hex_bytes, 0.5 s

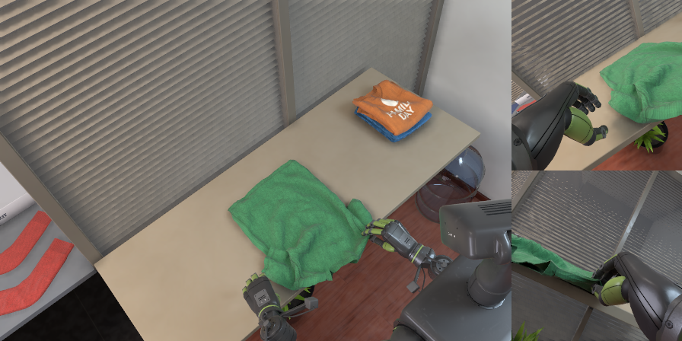R 191 1270 695, -68 55 48, -36 -82 44, 0, tips 16 47 121, 22 57 126, 3 55 124, -13 51 121, -27 52 109. L -103 1213 509, 3 93 37, 48 31 -82, 36, tips 14 -22 124, 21 -73 125, 4 -73 125, -13 -73 122, -28 -75 109. Base. Camera 1290, -9 79 60, 99 12 0

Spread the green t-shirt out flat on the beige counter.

7FD801806800800800FFF8008008008008008008008008008008008008008008008EF5D38F361F6854839FA800800800800800800800800800800800800800800800800800800
